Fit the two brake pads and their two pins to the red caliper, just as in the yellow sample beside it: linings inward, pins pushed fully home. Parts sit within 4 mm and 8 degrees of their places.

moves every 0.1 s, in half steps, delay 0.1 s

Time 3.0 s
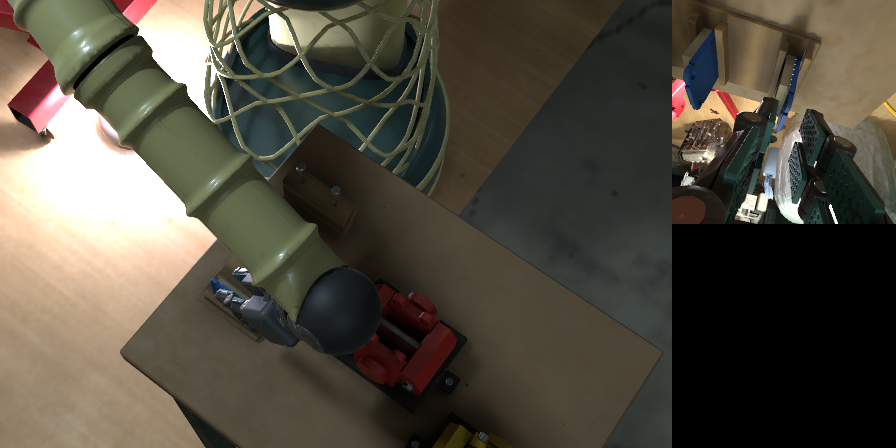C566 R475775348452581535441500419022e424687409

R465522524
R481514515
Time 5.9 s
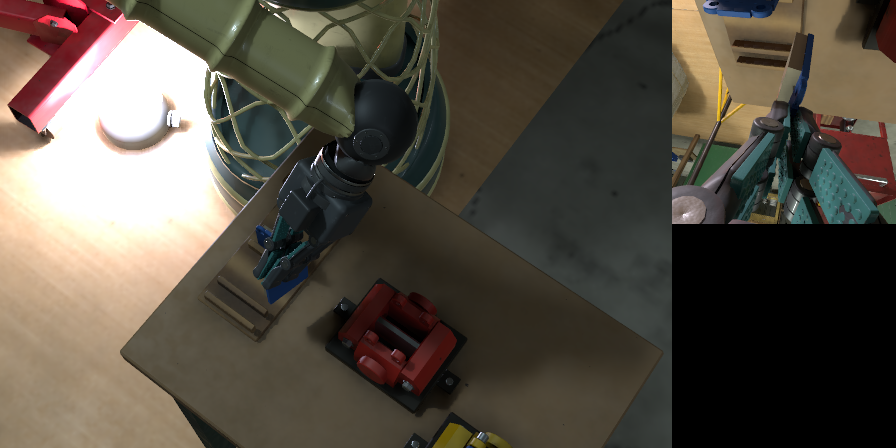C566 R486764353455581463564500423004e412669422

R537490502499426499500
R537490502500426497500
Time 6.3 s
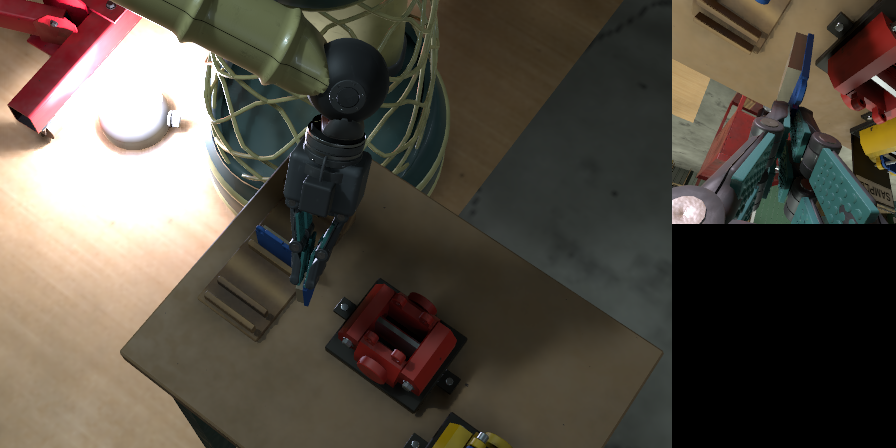C566 R495762353482581444595500470004e399671425

R537494502500428500500
R538494503501426499500
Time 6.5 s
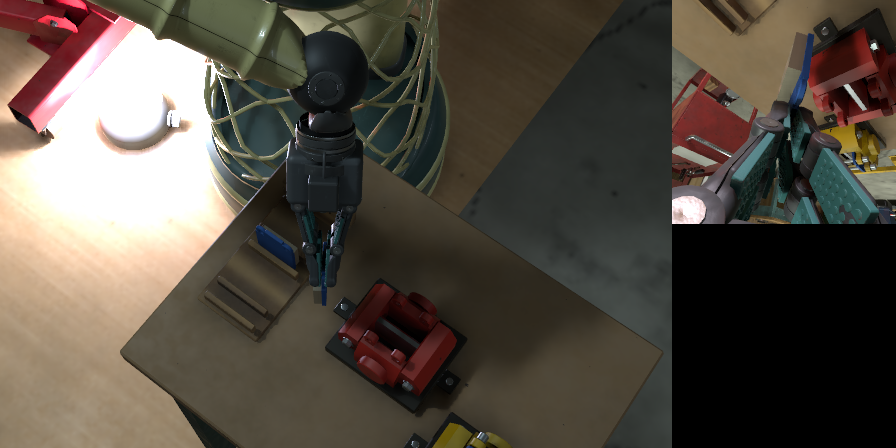C566 R500761353502581441600500504004e393674425

R537494502501426499500
R535494500500428497500e447562486
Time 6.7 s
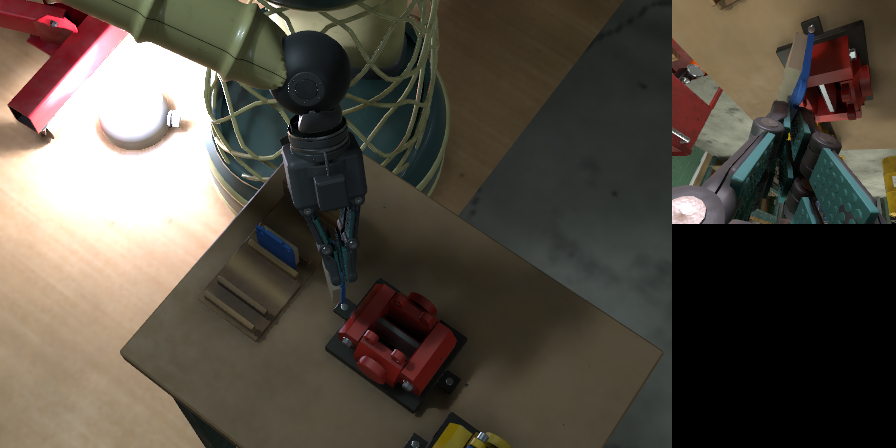C566 R504760354518581444595501532004e386678425

R534494502500432497500e454570479
R525496501500446497500
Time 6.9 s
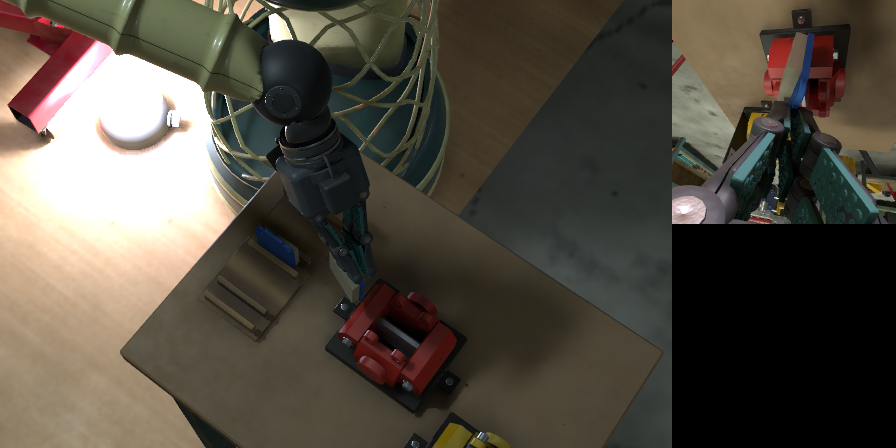C566 R508759354533581451582500557004e381684424

R517496501500462500500
R511498501500476500500
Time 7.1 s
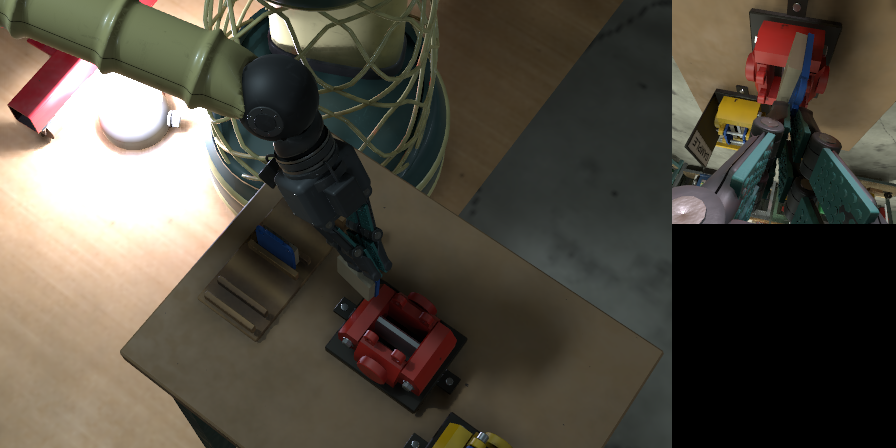C566 R511759354543581459568500573004e377690422

R508498500501486499500
hold
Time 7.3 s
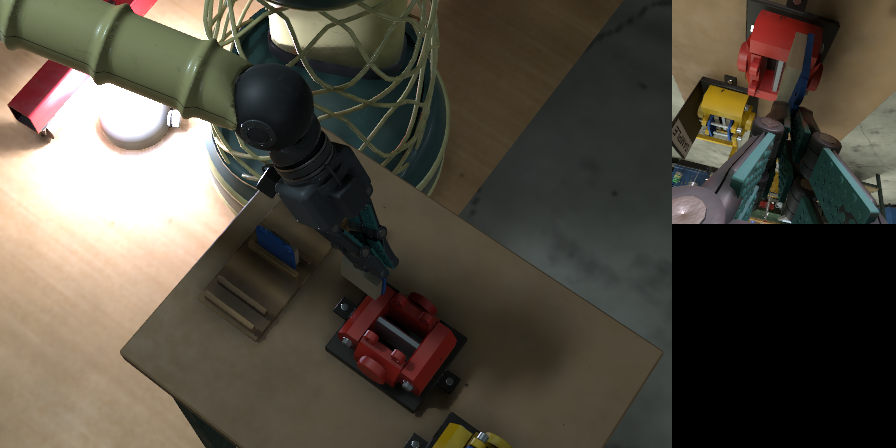C566 R513758354547581464561501579004e376694420

hold
hold
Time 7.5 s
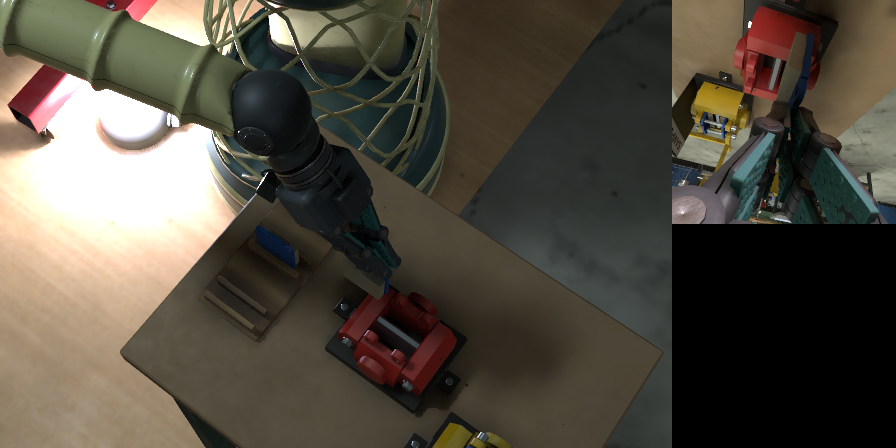C566 R513759354548581466559500581004e376695420

hold
hold
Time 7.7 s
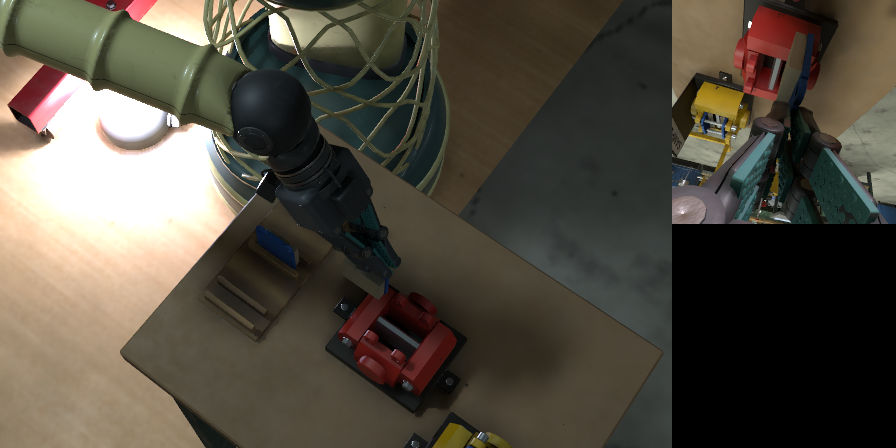C566 R513759354548581465559500581004e376695420

R519502488
R540504472
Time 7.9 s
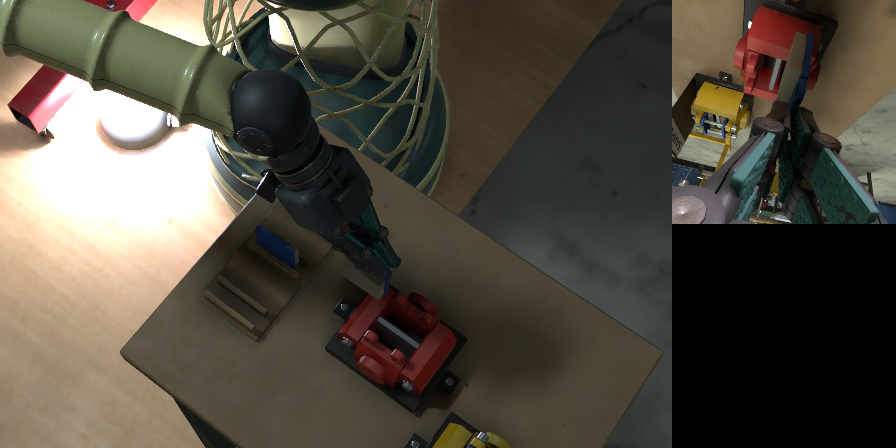C566 R513759354548581465559500581004e376695420

R554510459
R556516457
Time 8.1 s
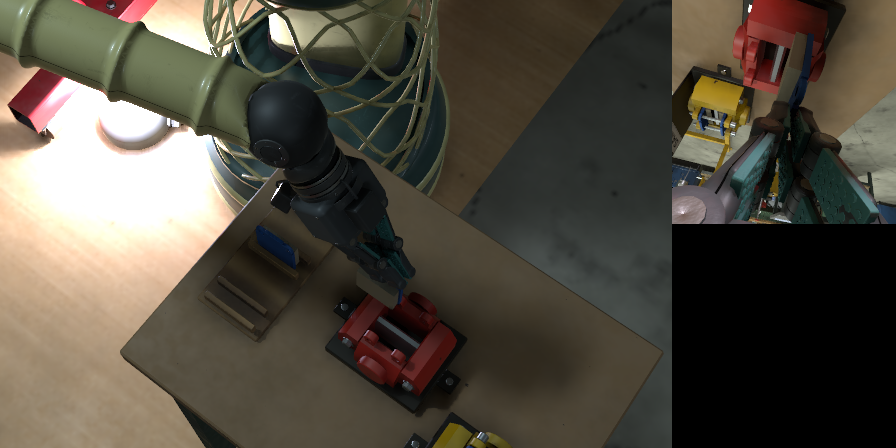C566 R519759350548581466559499581004e380696417

R538528471
R518540487
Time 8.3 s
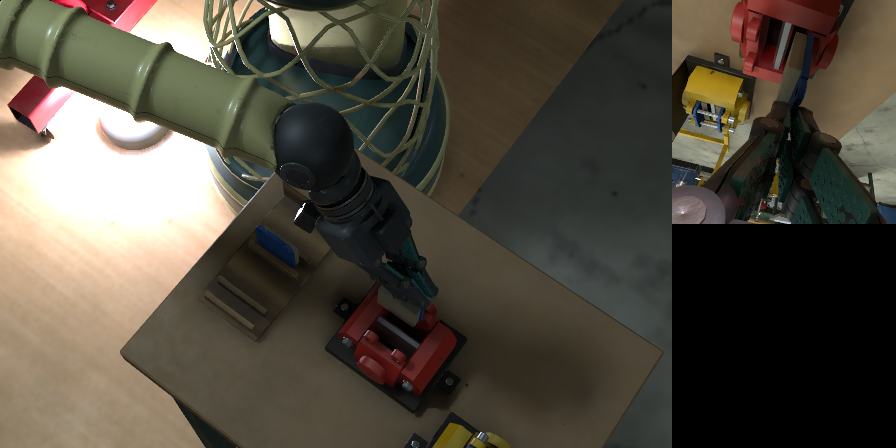C566 R525762345548581466559499581004e387698413

R503544497
R499544501
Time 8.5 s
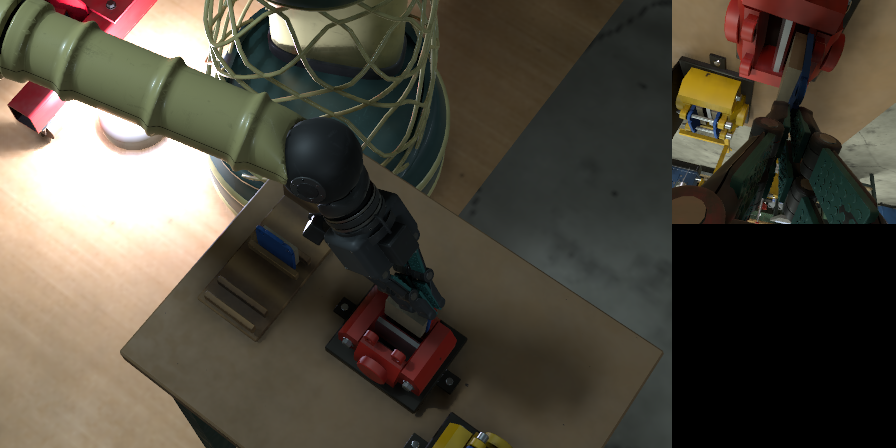C566 R526767344548581466559500581004e390700411

R499548501
R501548501
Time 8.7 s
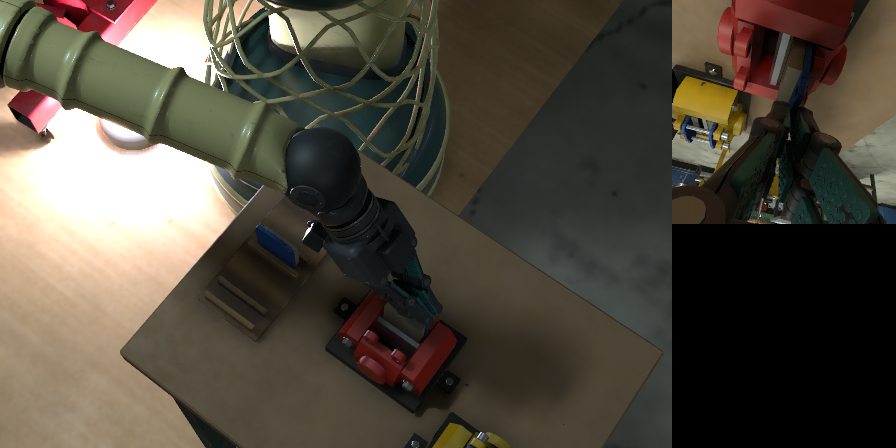C566 R526772344548581465559500581004e390702410

R500536500499500501500
R500516500
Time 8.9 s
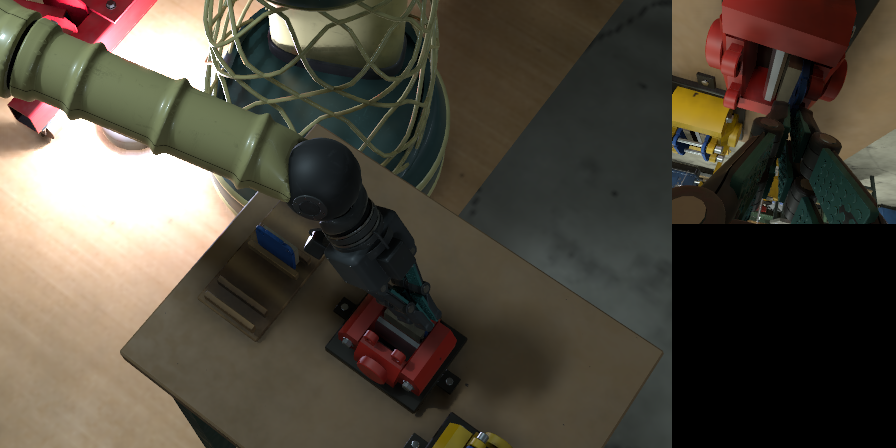C566 R526778344548581465559500581004e390704409

hold
hold
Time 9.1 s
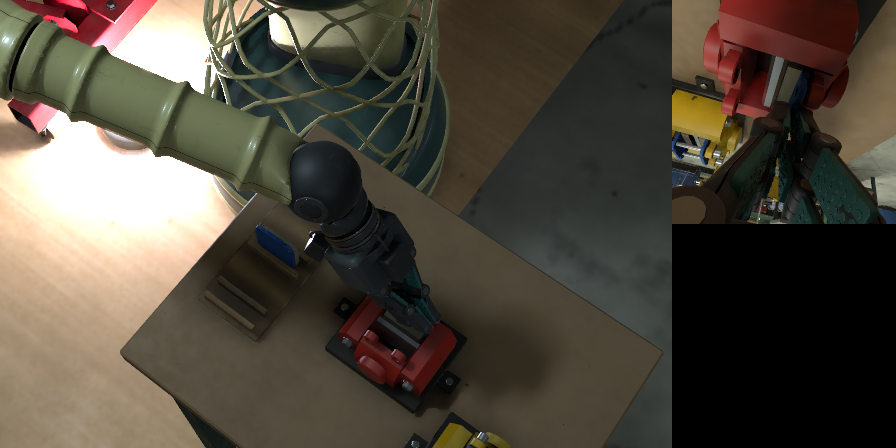C566 R526778344548581465559501581004e390704409

hold
R500498500
hold
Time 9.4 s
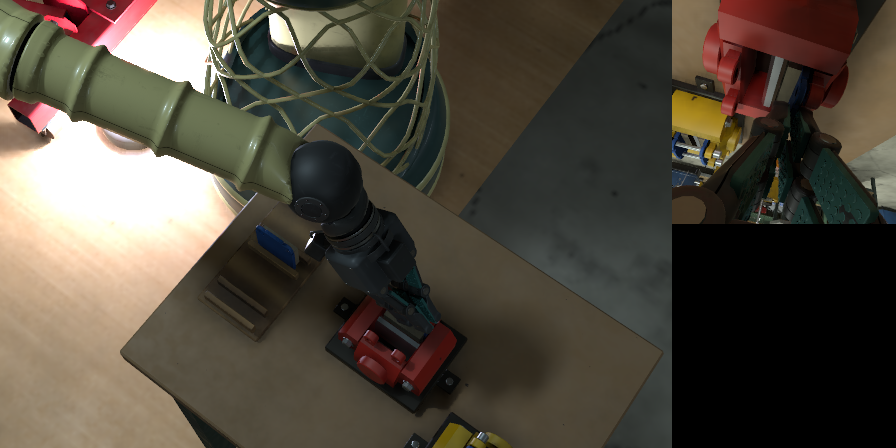C566 R526778344548581465559500581004e391704409

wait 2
R500500500500500500514
hold
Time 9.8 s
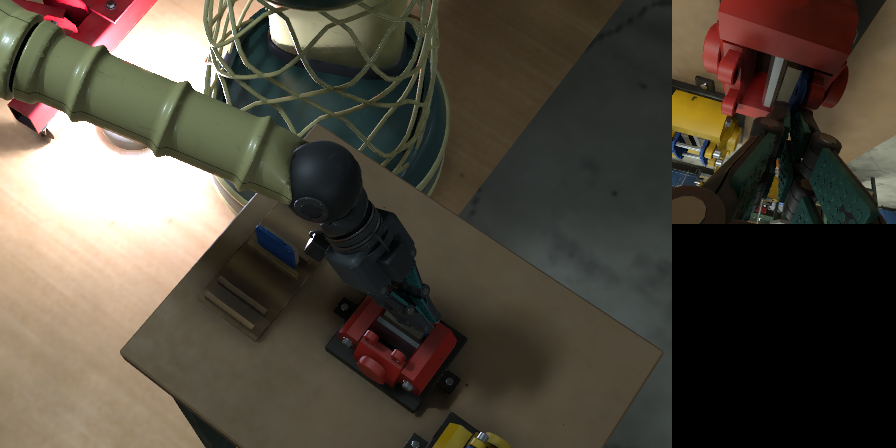C566 R526778344548581465559500581004e390704409

hold
hold
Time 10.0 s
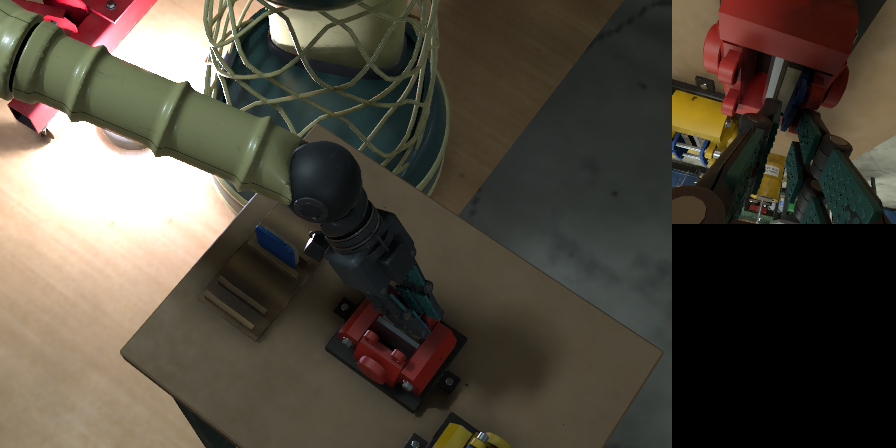C566 R526778344548581465559500581020e390705409

hold
R501486501
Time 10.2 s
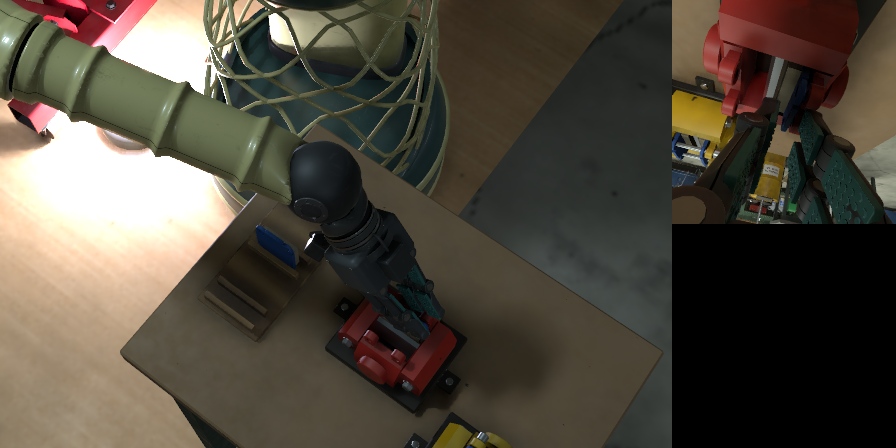C566 R526778344548581465559500581020e390705409

R498468504500500500503
R474464519
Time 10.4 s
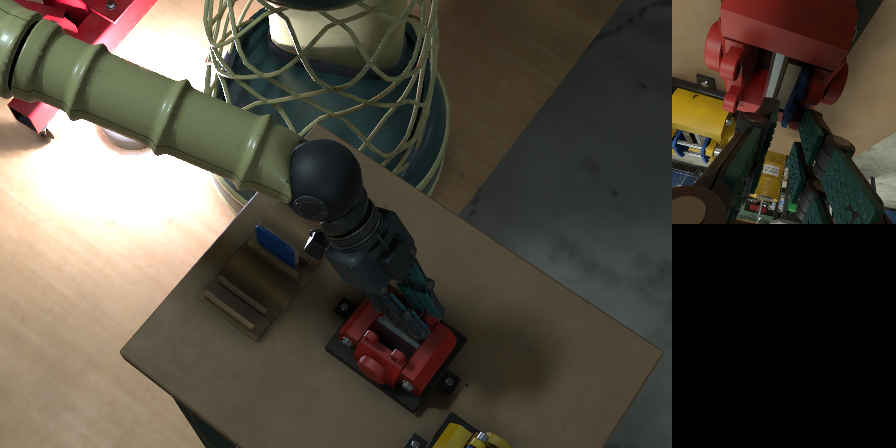C566 R526776344548581465559500581020e390704409

R442472537500500500506
R418482550
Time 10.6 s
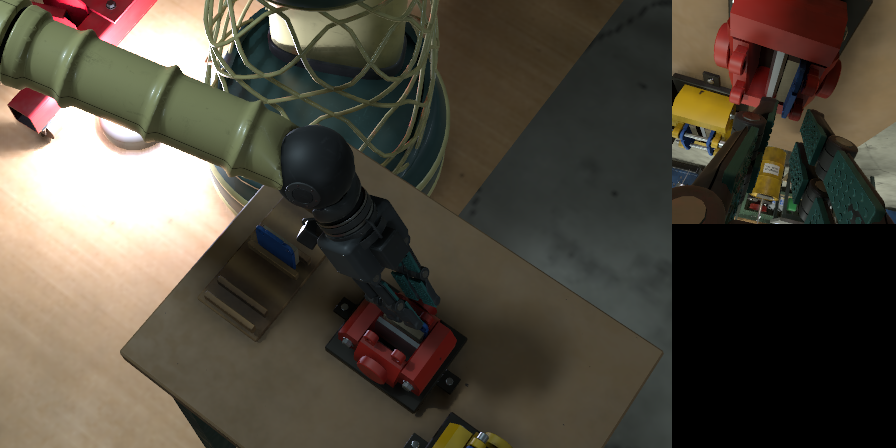C566 R522773347547581465559501581026e388702411

R409490555503500500503
R409496558
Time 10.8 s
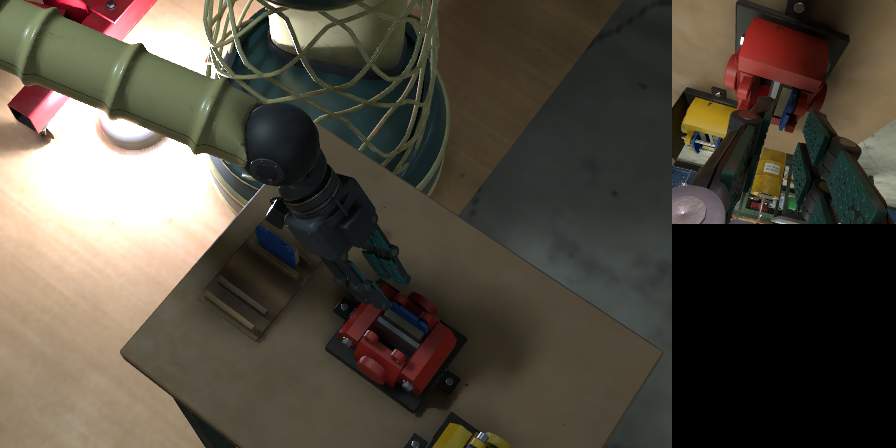C566 R515771351548580465559500581027e379700416

R408498559
R407502558
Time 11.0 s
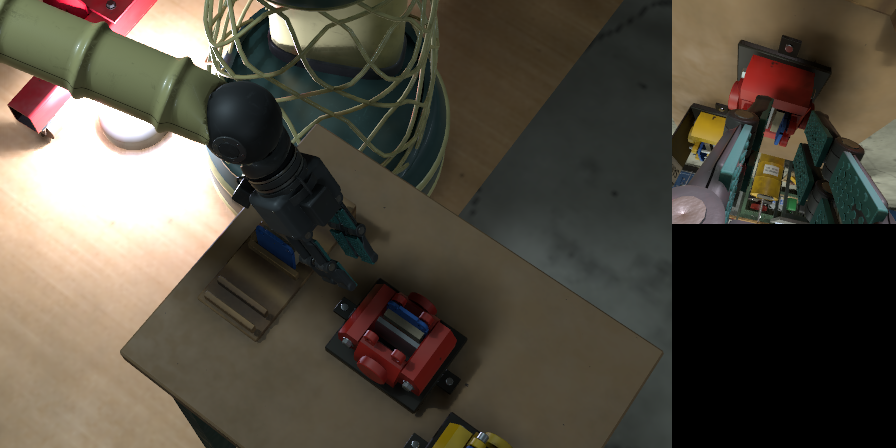C566 R502770359548581465559500581030e369699422

R407506558503500503500
R409510558
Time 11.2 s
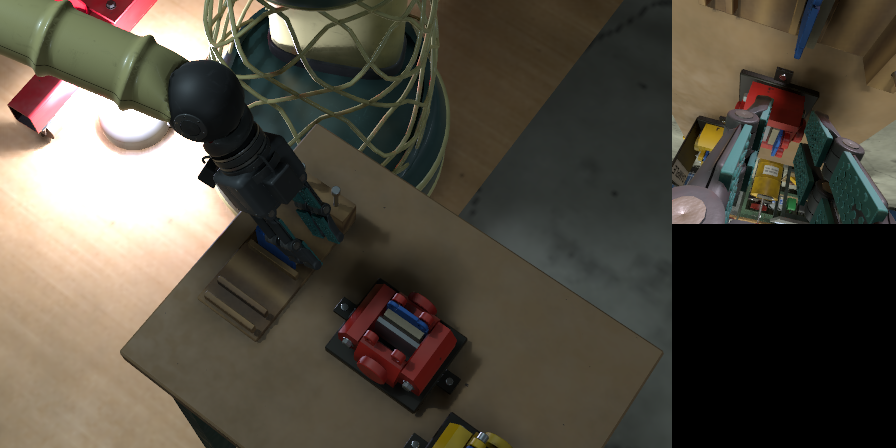C566 R495770364548581465559500581030e359700429

R417510554
R433508542
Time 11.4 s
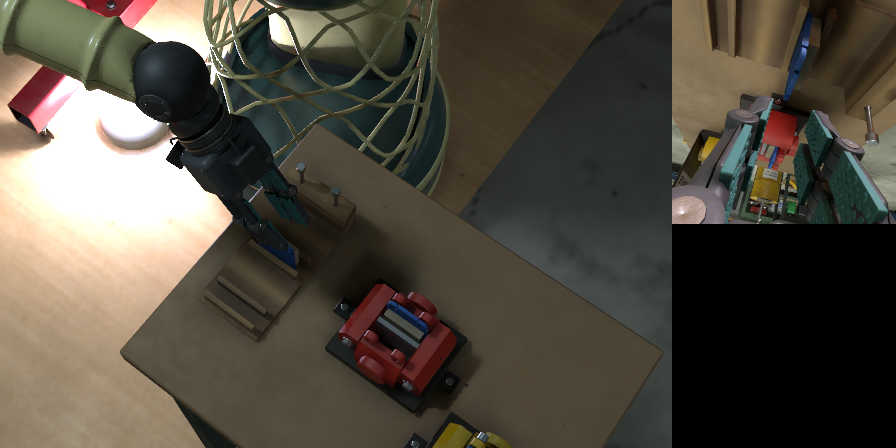C566 R485771370547581465559500580030e350700437

R453506529
R477506516
